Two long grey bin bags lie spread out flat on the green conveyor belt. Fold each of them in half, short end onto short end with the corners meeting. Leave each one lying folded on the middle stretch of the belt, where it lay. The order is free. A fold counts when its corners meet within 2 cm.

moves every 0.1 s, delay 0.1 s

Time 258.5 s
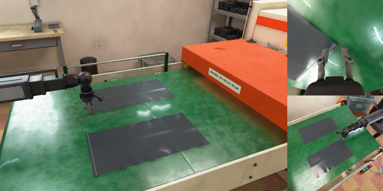C531 R424672498500600500460500408030e400622491

hold
hold
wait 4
R500501500
hold
hold
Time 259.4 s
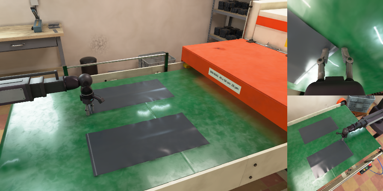C531 R424674498500600500460500408030e400625491

hold
hold
R500501500
hold
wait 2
R501501502500500500493
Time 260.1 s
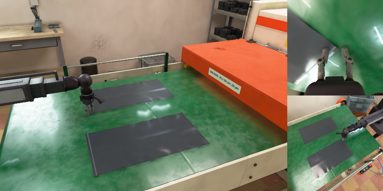C531 R424674498500600500460500408031e400625491

R502501503500500500485
R502500504
R502501504499500501484
R502501503
R501501502498500501494
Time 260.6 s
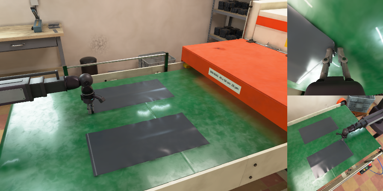C531 R425674501501600502460502408010e400625492

R502501503498500501495
R502501503
R502501502499500506500
R502500502499500512500
R504499503499500516500
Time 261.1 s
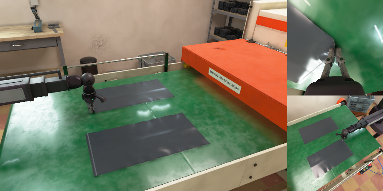C531 R426674502495600500460498408002e403625494

R504497505500500518500
R505494506502500518500
R505491506504500517500
R505490507508501515500
R506491509512502512500
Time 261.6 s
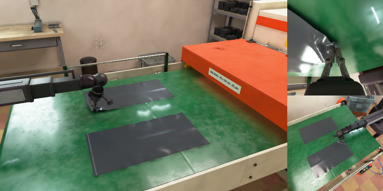C531 R428670505463593506462491408002e422625495

R507491510514503509500
R506490512515503507500
R506489514516503506500
R507488514516503505500
R507488512515503504500
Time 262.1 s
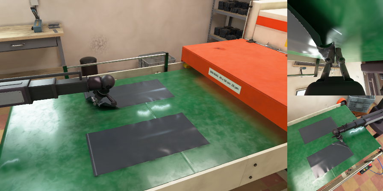C531 R432666511453583531457509410002e429625490

R505489510512503503500
R503493506507502502500
hold
hold
hold
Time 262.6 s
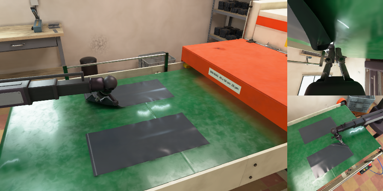C531 R433662514451576543454520413002e432625488

hold
R505497512502500501500
R510494526504500503500
R516492538505500505500
R519491544505500505500
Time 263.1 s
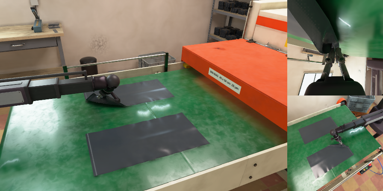C531 R436661522449572546453522414002e435625491

R522492546504500505500
R523495547501500504500
R524497546499500504500
R523498547497501504500
R524499546495502504500
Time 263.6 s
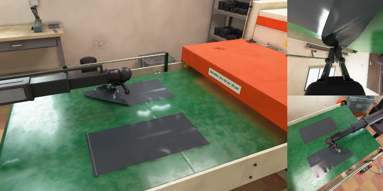C531 R448658547443567548452520415002e450625513

R525500545494503504500
R529500542493504505500
R533500538492505505500
R538500529491507506500
R542500519490510506500
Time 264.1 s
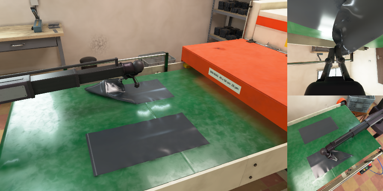C531 R466658571439567543444501417002e472625540

R540501510490512506500
R536501505489513507500
R536501503489513507500
R540501501489513507500
R545501498490513506500
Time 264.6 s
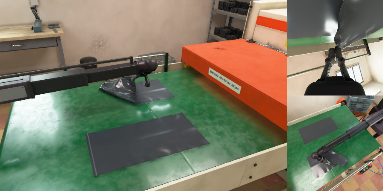C531 R486659574440568543429480433002e488625543

R549502494491512504500
R551503489491512503500
R548503486491514503500
R541504484493516501500
R535504483494517500500
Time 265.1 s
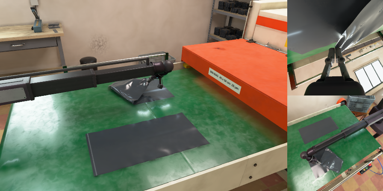C531 R511660569446571545417464457002e512625540

R530504483495517499500
R526505483496518498500
R524504481496518499500
R523504481495518500500
R522506480493517500500
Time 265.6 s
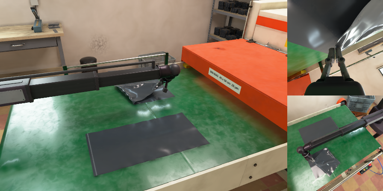C531 R528663558465576554408462493002e520625525

R520507481492516501500
R515505485493513501500
R510504489495509500500
R505502494497504500500
hold
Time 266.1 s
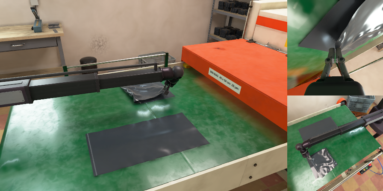C531 R535665551474581552409462515002e522625520

R500500500
hold
hold
hold
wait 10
R506500498500504498500
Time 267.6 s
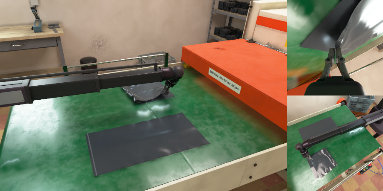C531 R535665551474582552409462515002e522625520

R513501495500507497500
R516501494500508496500
R516501495500508496500
R514500495500508496500
R511500496500506497512
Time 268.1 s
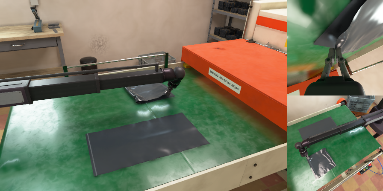C531 R542666548486583554410467527002e524625517

R506500498500503498500
R503500499
hold
R500499500500500500509
hold
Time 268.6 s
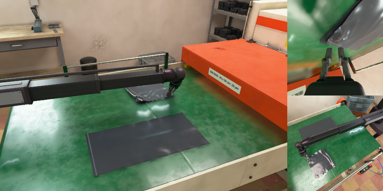C531 R545666547490583555410469530018e524625515

R500500500
hold
hold
R503499499
R506499497
hold
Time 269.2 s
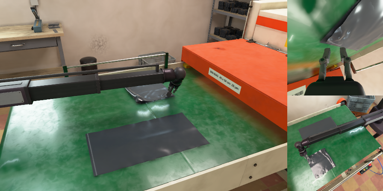C531 R545666547490583555410469531023e525625515

hold
hold
R496500502500501500489
R491500503499501500484
R490503504496500499500
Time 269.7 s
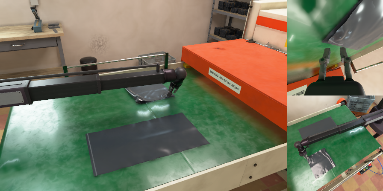C531 R545666547490583555410469531021e525625514

R492506503493500497500
R496510503489500496500
R498511502486501495500
R499511501484501494500
R499510501484501494500
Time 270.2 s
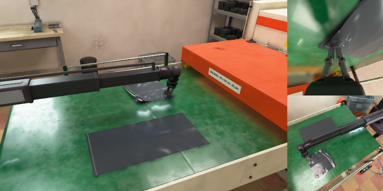C531 R542670548496592538409481537004e519625522

R500508502484501494500
R500506502485501494500
R499504501489500496500
R499502500493500498509
R501501499
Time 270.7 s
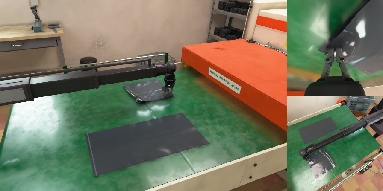C531 R542673549506599515408499540004e514625534

R502501499499500499516
R504501499
R505500498500500499510
R507500497
R508500497500500500510
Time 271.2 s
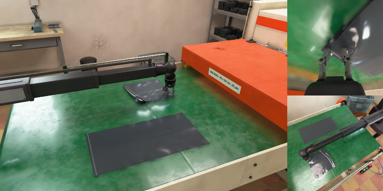C531 R543674548508599512408502540028e515625535

R507500497
R506500498
hold
hold
hold
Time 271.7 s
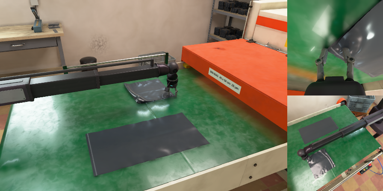C531 R546674547507599512408502540035e518625534

R500498500
R500492500e499493500
R500485500e499485500
R500481500e499482501
R500483500e499484500
R500491500e499491500
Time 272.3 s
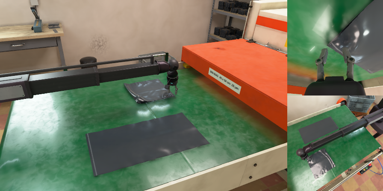C531 R546667547507599512408502540035e518618534

hold
hold
R501500494499496499500
R501500489498491499500
R501500484498486499500
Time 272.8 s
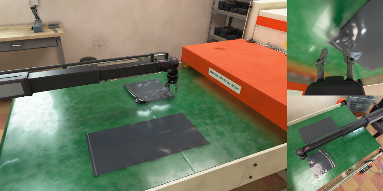C531 R546666546508599512408503538035e518618533

R502500481497483499500
R502500479497482499500
R502500479497481499500
R502500479497481499500
R502500479497482499500
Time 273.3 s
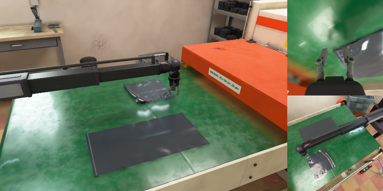C531 R547666536506599509400505508035e519618525

R502500480498482500500
R502500480498482500500
R502500479497482500500
R502500478497482499497
R502500479498481499500
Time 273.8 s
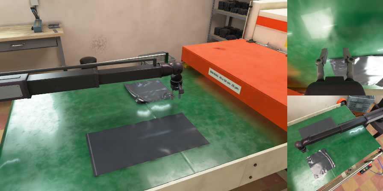C531 R548667525504600506404506473035e521618516

R502500480498481500500
R502500480498482500500
R502500479498482500500
R502500479497482501500
R502500480497482501500
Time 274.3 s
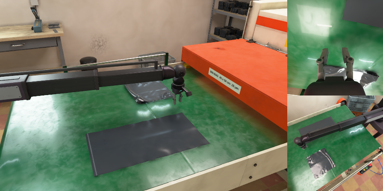C531 R549667512503600504421505439032e523618505

R502500480498482500500
R502499478498482500500
R502499479498481501500
R502500481498482501500
R502500484499486501500
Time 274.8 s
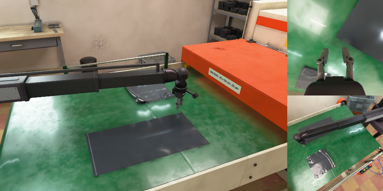C531 R550666502501600501444501417032e524618498

R501500487499490500500
R500500493500494500500
R500500499500498500500
hold
hold
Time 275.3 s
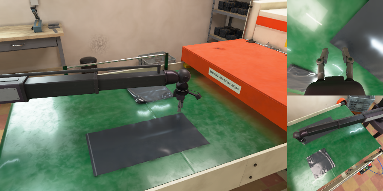C531 R551666497500600500458500409032e525618494

R502500501
R504500502
R505500502
R504500501500499501500
R502500501
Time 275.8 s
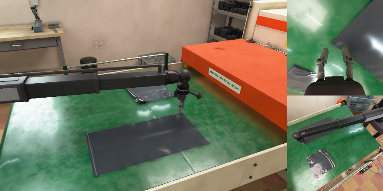C531 R552667498501600500458500409032e526618494

R501500501500500500500
R500500500
hold
hold
hold
R500503500
